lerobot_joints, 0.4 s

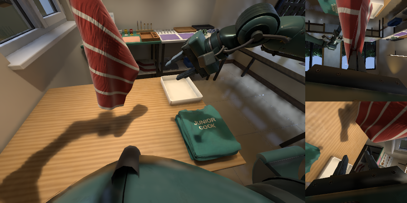R joints 112 69 -93 129 -84 54 -85, 430 -148 1118, 48 54 -69, 31 63 71, 50. L joints 92 36 -42 86 115 -80 -31, 484 82 1318, 16 -88 -45, 98 9 18, 2. Torso joints 387. Base. Head -10 46. Camera 109 -14 1316, 68 -12 -72, -17 -99 0
{"right_j1.pos": 112.2, "right_j2.pos": 68.7, "right_j3.pos": -93.0, "right_j4.pos": 128.8, "right_j5.pos": -83.8, "right_j6.pos": 53.8, "right_j7.pos": -84.9, "right_grip.pos": 45, "left_j1.pos": 91.6, "left_j2.pos": 36.3, "left_j3.pos": -41.7, "left_j4.pos": 86.3, "left_j5.pos": 114.9, "left_j6.pos": -80.4, "left_j7.pos": -31.2, "left_grip.pos": 2, "t1.pos": 387.3, "forward.pos": 0.0, "left.pos": 0.0, "turn_left.pos": 0.0, "pan.pos": -9.9, "tilt.pos": 46.1}

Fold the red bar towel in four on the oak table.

{"right_j1.pos": 112.2, "right_j2.pos": 68.7, "right_j3.pos": -93.0, "right_j4.pos": 128.8, "right_j5.pos": -83.8, "right_j6.pos": 53.8, "right_j7.pos": -84.9, "right_grip.pos": 45, "left_j1.pos": 91.6, "left_j2.pos": 36.4, "left_j3.pos": -41.7, "left_j4.pos": 86.3, "left_j5.pos": 114.8, "left_j6.pos": -80.3, "left_j7.pos": -31.2, "left_grip.pos": 1, "t1.pos": 387.3, "forward.pos": 0.0, "left.pos": -0.1, "turn_left.pos": 0.0, "pan.pos": -9.9, "tilt.pos": 46.1}
